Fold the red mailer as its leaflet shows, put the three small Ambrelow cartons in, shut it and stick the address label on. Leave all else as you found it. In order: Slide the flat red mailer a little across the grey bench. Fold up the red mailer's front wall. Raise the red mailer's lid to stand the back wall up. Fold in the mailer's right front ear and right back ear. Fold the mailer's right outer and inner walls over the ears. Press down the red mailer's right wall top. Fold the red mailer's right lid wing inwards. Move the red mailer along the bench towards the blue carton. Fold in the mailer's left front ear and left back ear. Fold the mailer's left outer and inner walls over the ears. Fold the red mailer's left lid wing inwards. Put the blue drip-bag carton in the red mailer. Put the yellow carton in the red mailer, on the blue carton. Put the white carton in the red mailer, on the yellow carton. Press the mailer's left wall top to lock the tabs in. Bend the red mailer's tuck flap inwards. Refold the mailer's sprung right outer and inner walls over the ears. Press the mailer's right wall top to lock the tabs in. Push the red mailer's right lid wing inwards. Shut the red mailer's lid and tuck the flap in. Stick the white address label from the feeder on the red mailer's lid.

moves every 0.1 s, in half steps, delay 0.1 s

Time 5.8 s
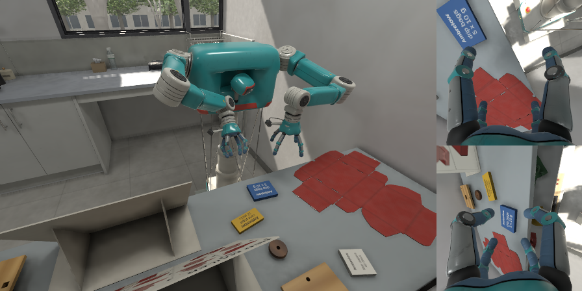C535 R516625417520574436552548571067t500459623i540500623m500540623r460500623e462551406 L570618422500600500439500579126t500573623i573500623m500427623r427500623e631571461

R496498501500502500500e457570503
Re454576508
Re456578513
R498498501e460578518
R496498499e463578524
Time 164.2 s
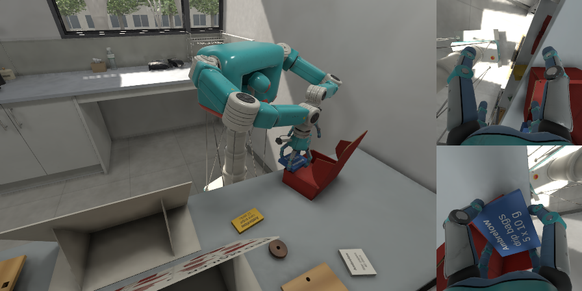C535 R581632414500600500556500583106t500440623i547500625m500560624r452500625e518561385 L605628460500600500600500491126t500573623i573500623m500427623r427500623e650583517

R585508497502486499500m498479501r504502500
R561504494499490498500m498479501r504502500
R526500496i495501500m499478501r504502500
R504496499i495501500m499478501r504502500
Ri495501500m499478501r504502500
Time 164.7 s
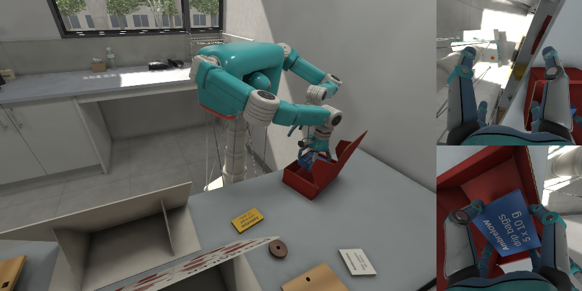C535 R600634414500600500547500588106t500440623i547500625m500560624r451500625e532563395 L605628460500600500600500491126t500573623i573500623m500427623r427500623e650583517

Ri495501500m499479501r504502500
R502504499500498500500i495501500m499479501r504502500
R505516496500492500500i495501500m499478501r504502500
R510534497500488500500i495501500r504502500
R510554497500488500500i495501500r504502500
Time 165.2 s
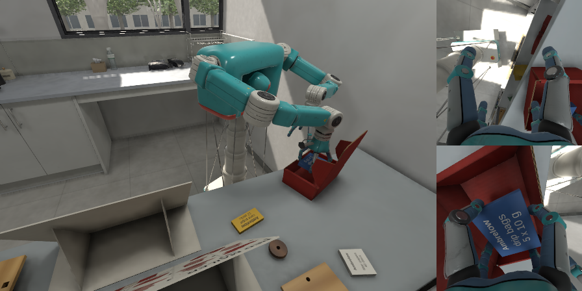C535 R600636413500600500545500589106t500440623i547500625m500560624r451500625e533564395 L605628460500600500600500491126t500573623i573500623m500427623r427500623e650583517

R506564498500492500500i495501500r504503500
R504564499i495501500r504503500
R502552499i495501500r504503500
R499536502i495501500r504503500
R498520501i495501500r504503500
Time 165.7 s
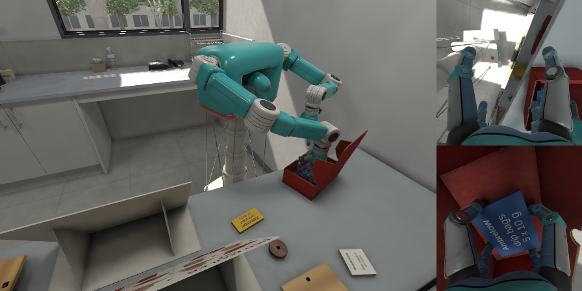C535 R602650413500600500539500592106t500440623i547500625m500560624r451500625e535574401 L605628460500600500600500491126t500573623i573500623m500427623r427500623e650583517

Ri495502500m501478501r504503500
Ri494502500m501478501r503503500
Ri494502500m501478501r504503500
Ri494502500m501478501r504503500
Ri494502500m501478501r504503500
Ri494502500m502478501r504503500
Ri494502500m502478501r503503500
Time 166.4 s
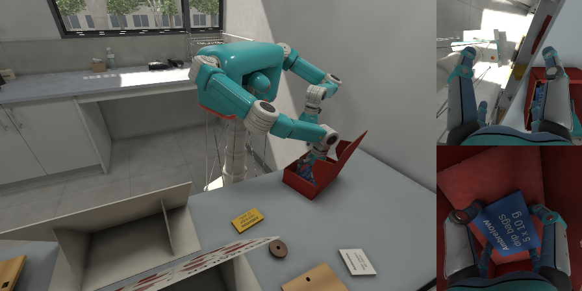C535 R602654413500600500539500592106t500440623i547500625m500560624r452500625e535575402 L605628460500600500600500491126t500573623i573500623m500427623r427500623e650583517

Rt500507501i497501500m501489501r502502500
Rt500499500i500500501m500500501r500500501
Rt500498500i502500500m500501500r498500500
Rt500498500i503500500m500502500r497500500
Rt500498500i504500500m500502500r496500500
hold
Ri504500500m500499500
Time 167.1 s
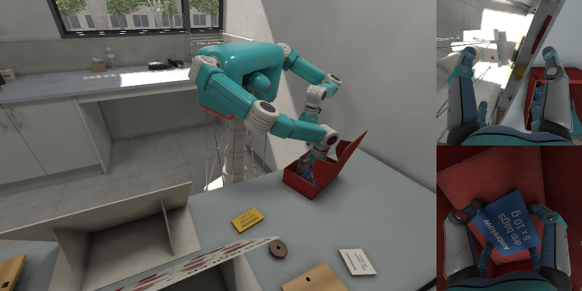C535 R603654413500600500539500592112t500437623i548500625m500563624r450500625e536575402 L605628460500600500600500491126t500573623i573500623m500427623r427500623e650583517

Ri505500500m500496500r496500500
Rt500498500i514500500m500499500r488500500
Rt500499500i518500499m500499500r485500499
Rt500501500i519500497m500501499r484500497
Rt500502500i515500496r495500498
Rt500499500m500504500r496500499
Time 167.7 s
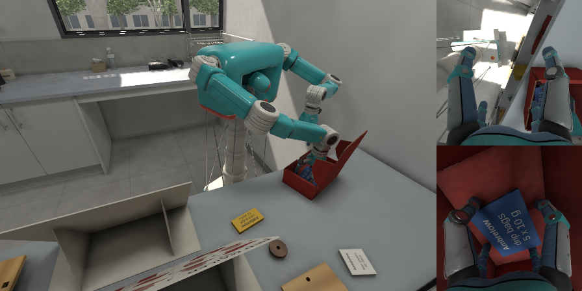C535 R603654413500600500539500592113t500435623i563500624m500562624r437500624e536575402 L605628460500600500600500491126t500573623i573500623m500427623r427500623e650583517

Ri503500499r499500500
hold
Ri501500500r501500500
Ri500500499
Ri499500500
R499490502
R499478502i498500501
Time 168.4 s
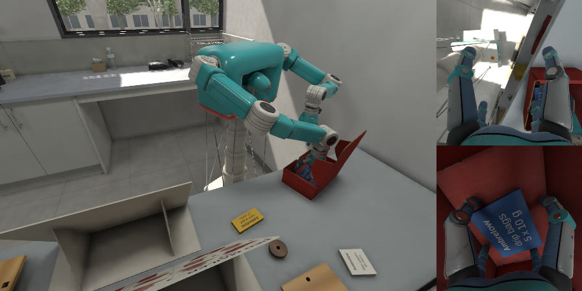C535 R602654413500600500539500592118t500434623i567500622m500566624r435500623e535576402 L605628460500600500600500491126t500573623i573500623m500427623r427500623e650583517

R498456501
R499432502e496458480
R491418505500502500500t500502501i496500501m500497501r504500501e492448473
R478418511500508500500t500506501i490500502m500491502r510500502
R455434516500518500500t500501500i498500500m500499500r502500500
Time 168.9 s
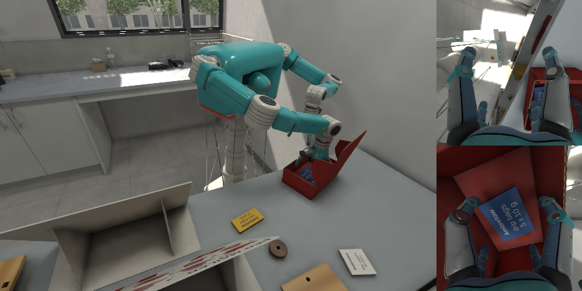C535 R601642413500600500540500592117t500435623i565500623m500565624r435500623e534567397 L605628460500600500600500491126t500573623i573500623m500427623r427500623e650583517

R430458523500528500500t500505501i493500501m500494501r507500501
R415478517500534500500t500499499i501500499m500502499r499500499
R413488497500538500500t500504500i494500500m500494500r506500500
R415492474500540500500t500499499i501500499m500502499r498500499
R415498455500538500500i504500499r496500499e418488462
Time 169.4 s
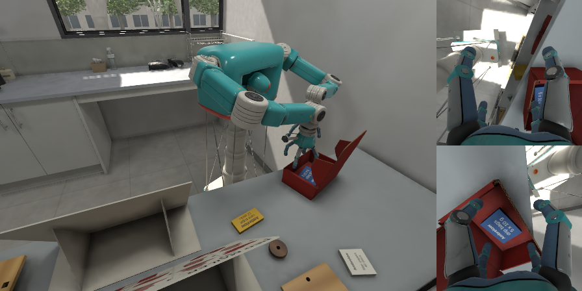C535 R583632416501600500562500578107t500439624i558500624m500560624r442500624e520562386 L605628460500600500600500491126t500573623i573500623m500427623r427500623e650583517

R418498443500538500500t500499499i505500499
R417498441500538500500m500501499
R421500440501538502500t500501500i500500499m500499499r500500499
R424504435501538502500i499500500r501500500
R430508429500540500500t500501500m500499500
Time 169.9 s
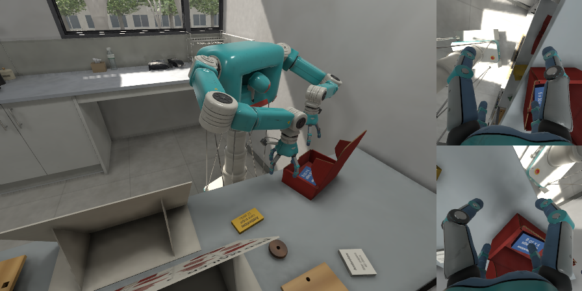C535 R562632402500600500586500551108t500439623i561500623m500561623r439500623e496559378 L605628460500600500600500491126t500573623i573500623m500427623r427500623e650583517

R434512426500538500500
R437514423500538500500t500503501i495500501m500496501r505500501
R439514422500538500500t500507501i489500501m500489501r512500501e440486501
R439514422500538500500t500501500i498500500m500498500r502500500
R439512422500538500500t500504500i493500500m500493500r507500500
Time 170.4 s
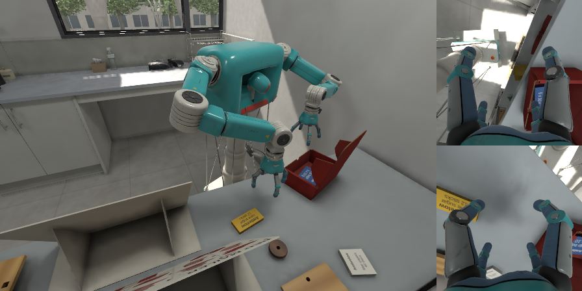C535 R544635382500600500598500518100t500443624i556500624m500556624r444500624e477557377 L605628460500600500600500491126t500573623i573500623m500427623r427500623e650583517

R439514424500538500500t500498499i504500499m500504499r496500499
R439514424500538500500
R447512435500532500500
R463506453500524500500i502500500
R477502473500514500500r499500500
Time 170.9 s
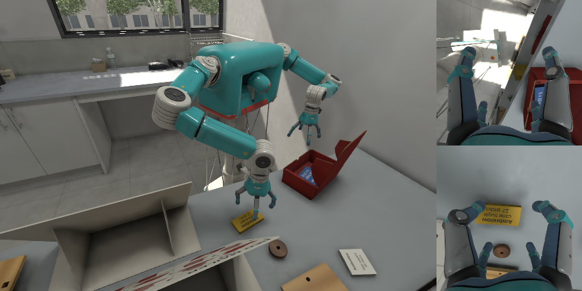C535 R529640362500600500599500484100t500443623i556500623m500556623r444500623e465556379 L605628460500600500600500491126t500573623i573500623m500427623r427500623e650583517

R491498490498506501500
hold
R499498502
hold
R498510501
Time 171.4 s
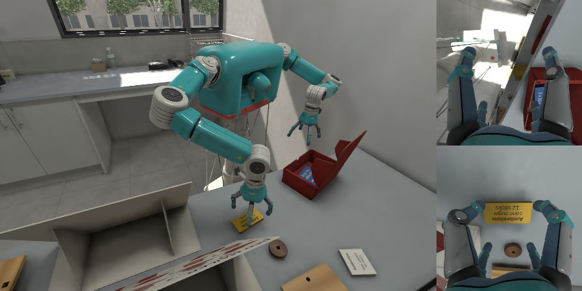C535 R526640358500600500597500477101t500443623i557500623m500557623r443500623e464556379 L605628460500600500600500491126t500573623i573500623m500427623r427500623e650583517

R494532502500498500500
R492550502
R492554500
R496546501t500503500i496500500m500496500r504500500
R498534501t500508501i490500501m500490501r511500501
